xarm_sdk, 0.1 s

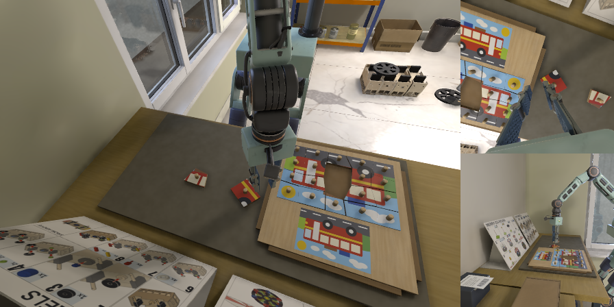R 540 109 91, 1 1 -100, 53 -85 0, 31. Base. Camera 825 151 576, -57 -25 -78, -32 94 -7
arm.set_servo_cartesian([539.8, 109.1, 90.8, -179.7, -0.8, 32.1])
arm.set_gripper_position(190)
base.move(0.0, 0.0, 0.0)

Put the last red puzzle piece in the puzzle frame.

arm.set_servo_cartesian([544.0, 76.3, 86.9, -179.7, -0.9, 40.5])
